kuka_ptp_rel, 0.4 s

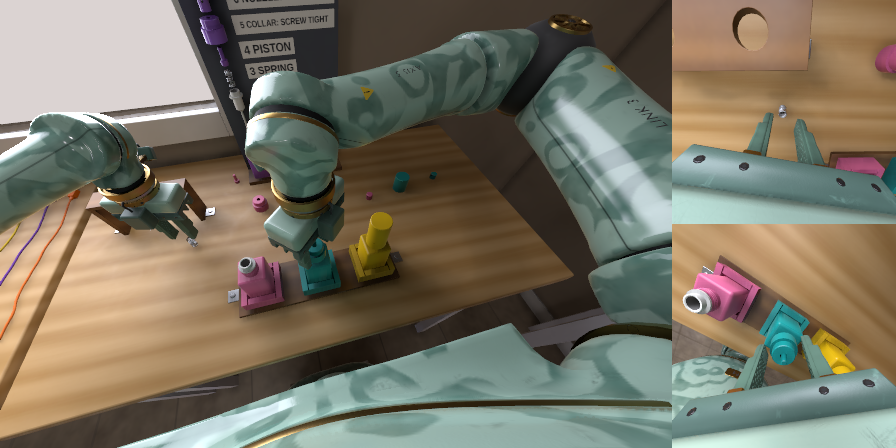R joints 106 19 -90 123 -118 108 25, 340 -29 121, 0 0 -100, 71 -70 0, 47. L joints 80 48 -71 108 120 -120 -95, 480 226 57, 1 -1 -100, -24 -97 0, 31. Torso joints 281. Base. Camera 159 -18 445, 55 -14 -82, -25 -97 0

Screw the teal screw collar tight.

R: PTP_REL {A1 5.13, A2 -0.40, A3 -4.75, A4 -0.31, A5 5.94, A6 -6.81, A7 -46.67}
